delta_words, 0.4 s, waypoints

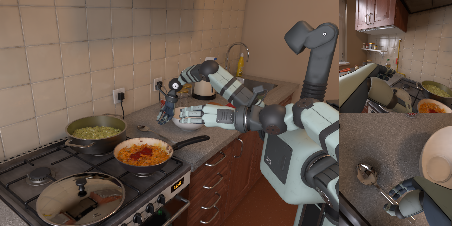R -33 548 1290, -57 65 -50, 35 75 56, 19, tips 13 24 105, 20 56 105, 5 55 105, -9 34 55. L 89 278 698, -43 46 78, 90 30 32, 81, tips 13 10 103, 18 -89 104, 3 -89 105, -11 -90 102. Camera 629, 1 36 93, 100 -3 0

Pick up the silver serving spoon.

R left 8 down 12 away 3 tipaway 0 close 3t500503500i500498500m500499500r500501500 L right 0 tipaway 0
